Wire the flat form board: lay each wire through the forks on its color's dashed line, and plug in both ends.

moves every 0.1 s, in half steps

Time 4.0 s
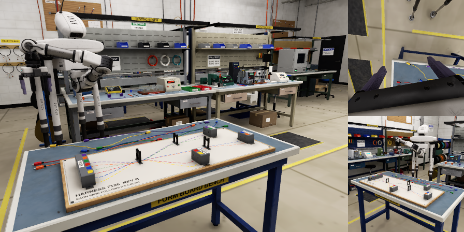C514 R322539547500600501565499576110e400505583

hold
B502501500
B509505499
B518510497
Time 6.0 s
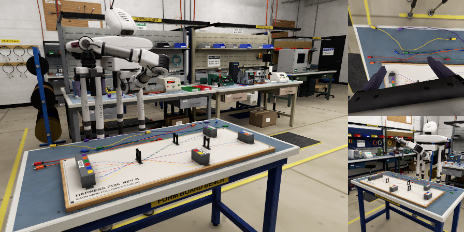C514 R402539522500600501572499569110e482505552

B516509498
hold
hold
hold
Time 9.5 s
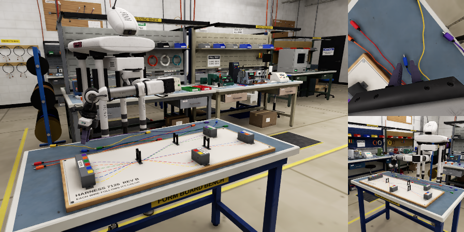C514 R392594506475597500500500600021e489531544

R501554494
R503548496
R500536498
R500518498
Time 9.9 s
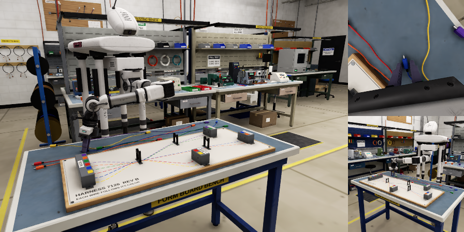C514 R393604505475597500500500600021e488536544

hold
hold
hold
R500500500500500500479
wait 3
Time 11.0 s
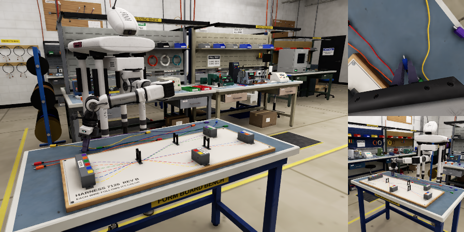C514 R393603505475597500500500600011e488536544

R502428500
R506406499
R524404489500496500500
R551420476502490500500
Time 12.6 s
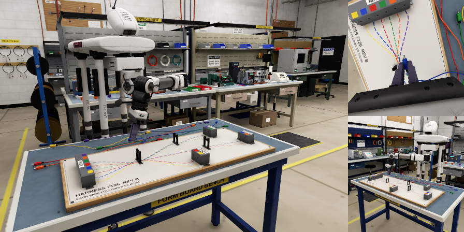C514 R458580474476597489456499590011e506528564

R526522437498486498500
R480532449
R460544467
R474554484500500500500
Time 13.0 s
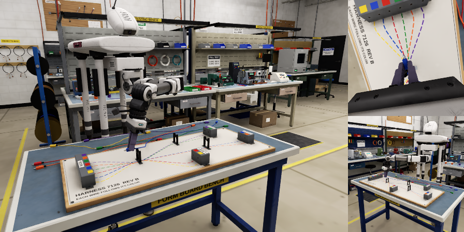C514 R456587464478597488452500588011e501531556

R486552486
R482542471
R465524447
R450504423
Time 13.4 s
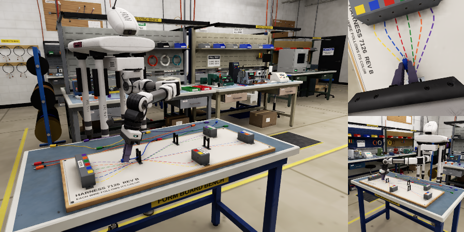C514 R451595456477597488452499588011e495536550

R442494418
R441494430
R446498447
R452502463
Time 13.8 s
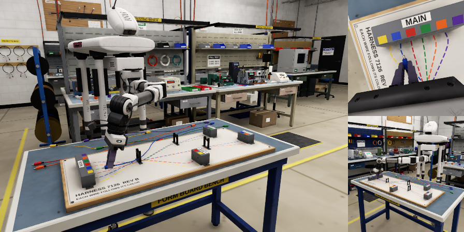C514 R439594443477597488452500588011e478536537

R466504479
R485502492
hold
hold
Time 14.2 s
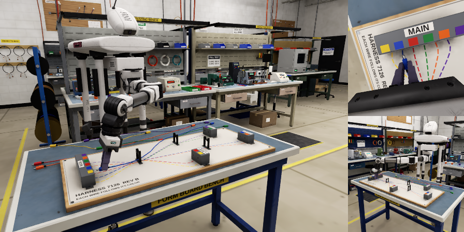C514 R436594441477597488452500588011e474537535

hold
hold
R491500493
R484500486
R482502486
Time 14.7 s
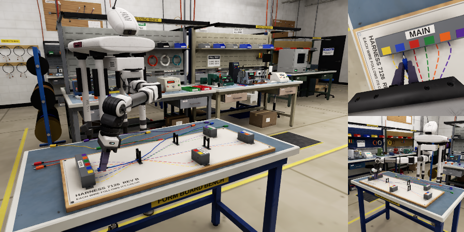C514 R434594439477597488452500588011e472537534

R485500490
R489500492
R485500492
R483498492
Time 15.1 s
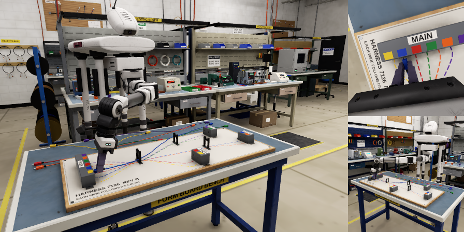C514 R432595438478597488452500588011e468537532

R483498492
R487498492
hold
hold
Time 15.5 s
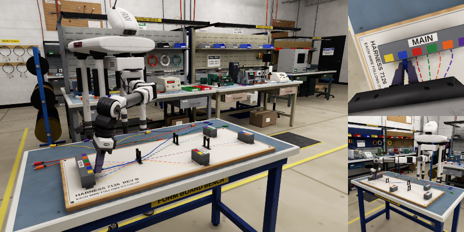C514 R431595437478597489452499588011e466537531

R496500497
R502500502
R502500502
hold
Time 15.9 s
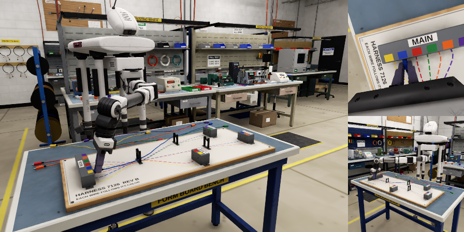C514 R431595437478597487452500588011e468537532

hold
R500500502500500500510
hold
hold
R502500500
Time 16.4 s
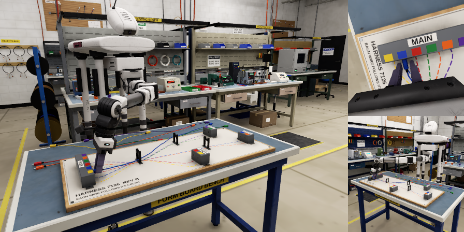C514 R431595438478597487452500588021e468537532

R502484500
R500458500
R503430504
R509412511
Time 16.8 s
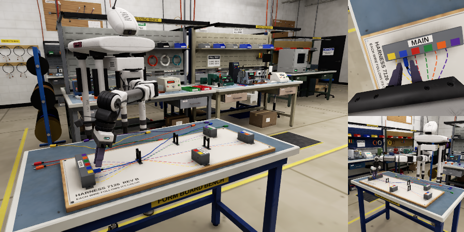C514 R432587438478597487452500588021e469533532

R526418532502498498500
R545442560505498495500
R560470580505496493500
R567488589505496493500
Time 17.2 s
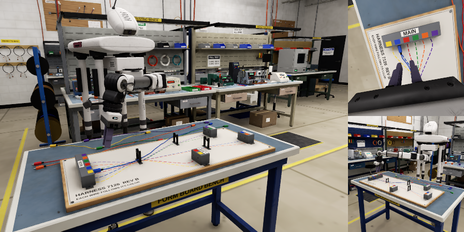C514 R440574449481598489450500587021e481525540

R569500592507496493500
R569504592507496493500
R569502592507496493500
R569502592507496493500
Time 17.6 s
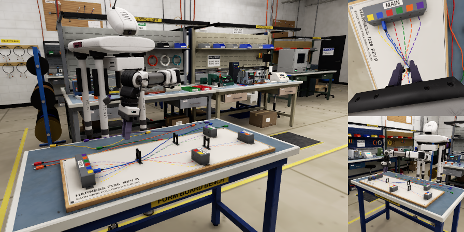C514 R454574468487599492448500585021e498521555

R569502592507496493500
R569504592507496493500
R569502592507496493500
R569502592507496493500
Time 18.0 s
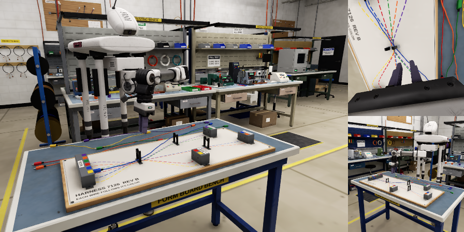C514 R466574485491600495445499584021e510519572

R569502592507496493500
R569502592507496493500
R569502592507496493500
R569502592507496493500
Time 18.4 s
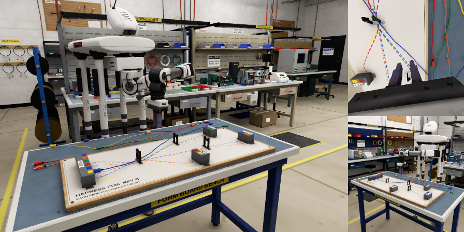C514 R482574507497600500443499582021e517516591

R567500591507496493500e519496589
R567500591507496491500
R567500589507496491500
R569502592507496493500
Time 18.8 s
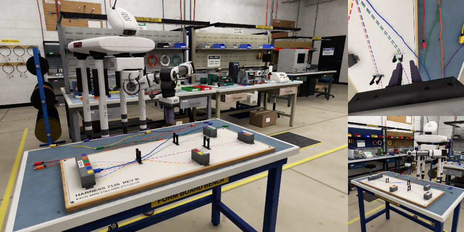C514 R495575524502600504440499580021e520515610

R569502592507496493500
R569500592507496493500
R567500589507496491500
R567500589507496491500
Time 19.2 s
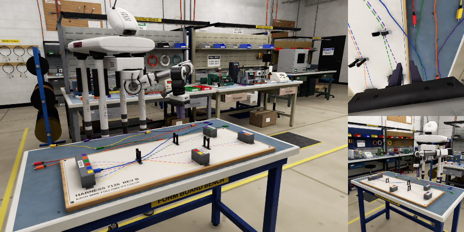C514 R509575543507599508438498578021e518513629

R569500590505496493500
R569500592505496493500
R569500592507496493500
R567500591507496493500
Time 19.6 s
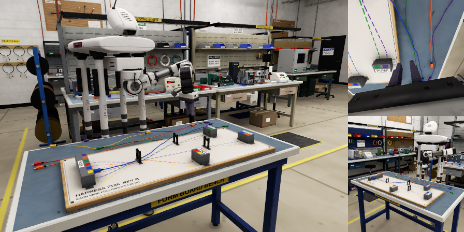C514 R523575562513598512436499577021e513513647

R567500591507496491500
R569500592507496491500
R569500590505496491500
R569500590505494493500
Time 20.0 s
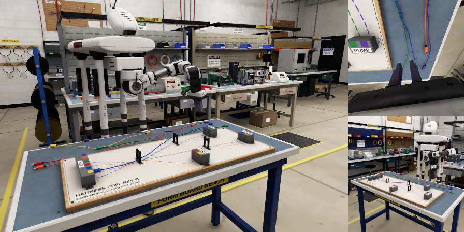C514 R539575584518597517433499575021e506512661

R567502591507494493500
R567504591507496493500
R563518585505496493500
R557542576505496493500
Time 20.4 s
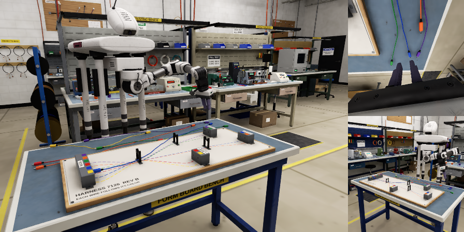C514 R552576603522595522431500572021e499513671

R541568554505498495500e495540524
R521586527
R507584507500500498500
R500568500
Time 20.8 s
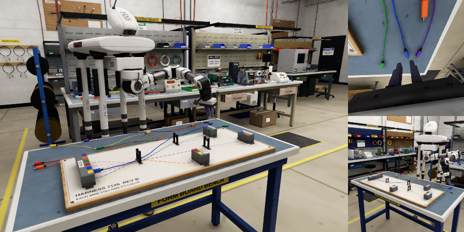C514 R558592611524594524430500571021e500522674

R500542498
R500518500
hold
hold
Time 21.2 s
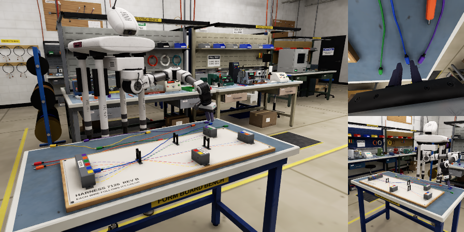C514 R558598611525594524430500571021e500525674

hold
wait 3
R499512506500498500500
R499526510500496500500
R499530510
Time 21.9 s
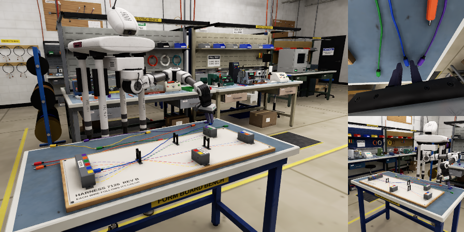C514 R558601612524594524429500570021e500526674

R499526504
R500516500
hold
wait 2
R500500500500500500479
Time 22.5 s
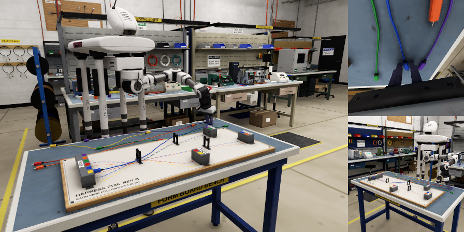C514 R558604612524594524429500570021e501527674

hold
hold
hold
hold
hold
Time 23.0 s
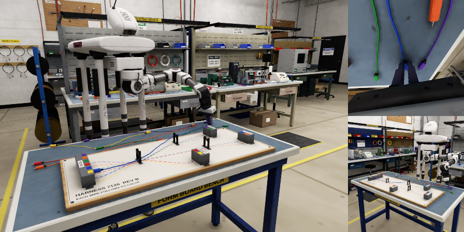C514 R558604612524594524429500570011e501527674

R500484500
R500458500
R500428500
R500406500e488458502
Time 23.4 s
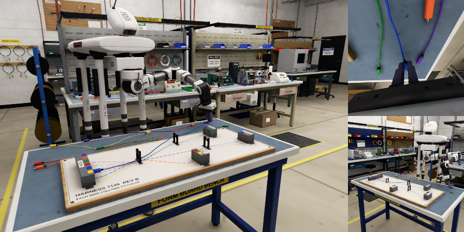C514 R558596612524594524429500570011e499523674

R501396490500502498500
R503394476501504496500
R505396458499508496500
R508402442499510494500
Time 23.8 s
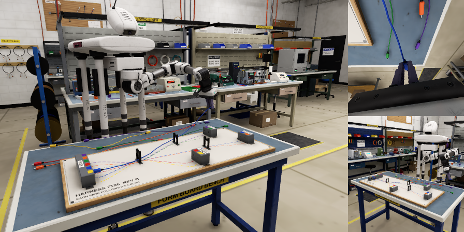C514 R558574607527593523431502572011e498513672

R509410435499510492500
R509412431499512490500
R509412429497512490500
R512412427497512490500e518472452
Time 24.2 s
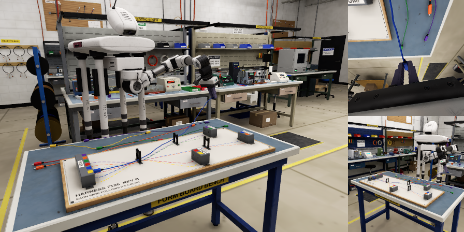C514 R560555593535592520437507578012e501504663

R512412427497512490500e529496451
R511412429499512490500e527494449
R509414429499512490500
R509412429499512490500
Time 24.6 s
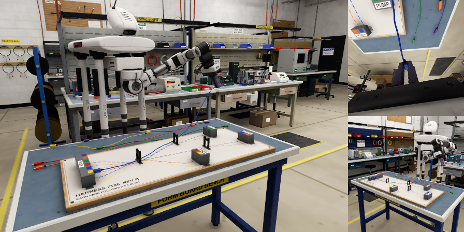C514 R563536578543589515445512583011e506500652

R509412429497512490500
R510412427497512490500
R510412427498512488500e515488433
R510410427498512488500e515492429
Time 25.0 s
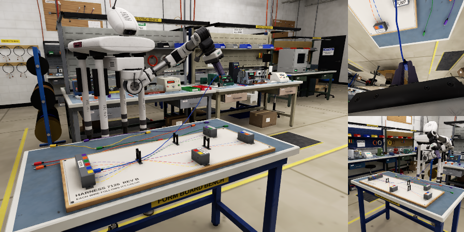C514 R565517563550586510454517587011e508494638

R523428430499512490500
R543454433499510492500
R566494442499506494500
R583530454
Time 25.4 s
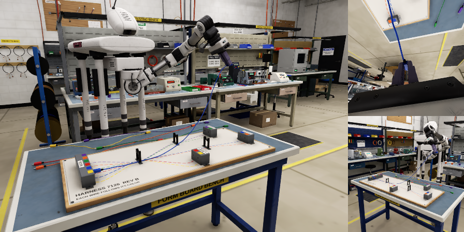C514 R573507549555583506461520590011e510492623

R591554466
R593562468
R591564470
R590568473
